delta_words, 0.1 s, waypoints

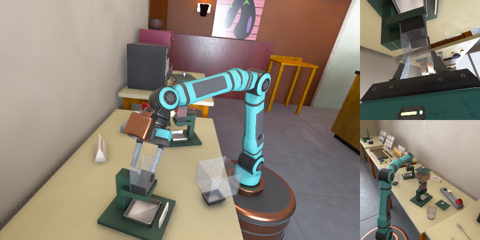R -77 385 481, -19 74 -64, 96 0 -28, 55. Camera 600, 4 42 91, 100 -9 0

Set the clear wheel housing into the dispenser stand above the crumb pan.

R down 2 away 1 ccw 1 open 14
